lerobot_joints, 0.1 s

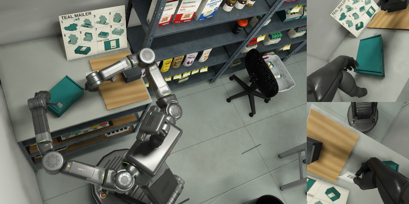R joints 107 30 -99 100 84 -95 -67, 503 -181 1051, 60 -60 -53, -37 38 -85, 0, tips 15 41 124, 17 52 125, 6 45 63, -10 43 56, -22 41 51. L joints 94 25 -90 63 102 -61 -21, 612 86 997, -5 7 -100, -55 83 8, 73, tips 15 -3 124, 21 -91 125, 4 -91 126, -13 -91 122, -27 -91 108. Torso joints 303. Base. Camera 29 537 2620, 6 -46 -88, -82 -53 22
{"right_j1.pos": 107.4, "right_j2.pos": 29.6, "right_j3.pos": -99.2, "right_j4.pos": 99.5, "right_j5.pos": 83.7, "right_j6.pos": -94.6, "right_j7.pos": -66.7, "right_grip.pos": 0, "right_thumb_x.pos": 15.3, "right_thumb_y.pos": 41.2, "right_thumb_z.pos": 123.7, "right_index_x.pos": 17.1, "right_index_y.pos": 51.7, "right_index_z.pos": 124.9, "right_middle_x.pos": 6.3, "right_middle_y.pos": 44.7, "right_middle_z.pos": 62.9, "right_ring_x.pos": -10.0, "right_ring_y.pos": 43.1, "right_ring_z.pos": 55.9, "right_little_x.pos": -21.7, "right_little_y.pos": 41.4, "right_little_z.pos": 51.3, "left_j1.pos": 93.8, "left_j2.pos": 24.8, "left_j3.pos": -90.0, "left_j4.pos": 63.5, "left_j5.pos": 102.1, "left_j6.pos": -60.9, "left_j7.pos": -20.8, "left_grip.pos": 76, "left_thumb_x.pos": 14.8, "left_thumb_y.pos": -2.7, "left_thumb_z.pos": 124.5, "left_index_x.pos": 21.2, "left_index_y.pos": -90.8, "left_index_z.pos": 125.5, "left_middle_x.pos": 4.0, "left_middle_y.pos": -90.5, "left_middle_z.pos": 125.5, "left_ring_x.pos": -12.7, "left_ring_y.pos": -91.5, "left_ring_z.pos": 121.7, "left_little_x.pos": -27.4, "left_little_y.pos": -91.4, "left_little_z.pos": 108.4, "t1.pos": 303.0, "forward.pos": 0.0, "left.pos": 0.0, "turn_left.pos": 0.0}

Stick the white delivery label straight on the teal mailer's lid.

{"right_j1.pos": 107.6, "right_j2.pos": 27.2, "right_j3.pos": -99.2, "right_j4.pos": 99.6, "right_j5.pos": 82.5, "right_j6.pos": -91.4, "right_j7.pos": -74.1, "right_grip.pos": 0, "right_thumb_x.pos": 16.1, "right_thumb_y.pos": 50.7, "right_thumb_z.pos": 119.6, "right_index_x.pos": 18.4, "right_index_y.pos": 42.8, "right_index_z.pos": 120.8, "right_middle_x.pos": 6.3, "right_middle_y.pos": 44.7, "right_middle_z.pos": 62.8, "right_ring_x.pos": -10.2, "right_ring_y.pos": 43.4, "right_ring_z.pos": 55.6, "right_little_x.pos": -21.1, "right_little_y.pos": 40.6, "right_little_z.pos": 51.4, "left_j1.pos": 94.0, "left_j2.pos": 24.4, "left_j3.pos": -90.2, "left_j4.pos": 64.0, "left_j5.pos": 100.6, "left_j6.pos": -59.8, "left_j7.pos": -23.6, "left_grip.pos": 76, "left_thumb_x.pos": 15.0, "left_thumb_y.pos": -2.5, "left_thumb_z.pos": 124.4, "left_index_x.pos": 20.7, "left_index_y.pos": -90.6, "left_index_z.pos": 126.0, "left_middle_x.pos": 4.1, "left_middle_y.pos": -90.5, "left_middle_z.pos": 125.5, "left_ring_x.pos": -12.6, "left_ring_y.pos": -90.8, "left_ring_z.pos": 121.6, "left_little_x.pos": -27.6, "left_little_y.pos": -92.8, "left_little_z.pos": 108.3, "t1.pos": 301.9, "forward.pos": 0.0, "left.pos": 0.0, "turn_left.pos": 0.0}
